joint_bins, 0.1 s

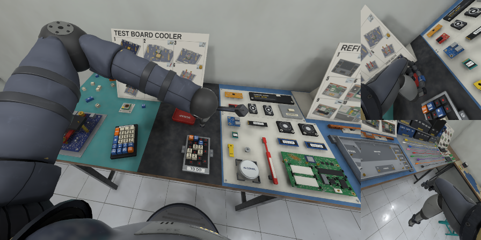R joints 89 146 -77 110 -99 67 -156, 109 -700 1007, 0 0 -100, 53 -85 0, 96, tips 15 -12 123, 21 106 124, 4 106 125, -13 107 122, -28 104 102. L joints 103 15 -108 116 58 -79 107, 470 -22 908, 1 -1 -100, -100 3 -1, 5, tips 18 -32 106, 18 -60 108, 7 -44 65, -10 -41 58, -22 -41 53. Torso joints 631. Base. Camera 125 12 1336, 61 10 -78, 16 -99 0

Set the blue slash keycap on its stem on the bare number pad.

128 128 128 128 128 128 128 255 128 128 128 128 128 128 128 128 128 128 128 128 128 128 128 127 128 127 140 125 121 139 0 128 128 128 128 128 128 128 128 128 128 128 128 128 128 128 128 128 128 128
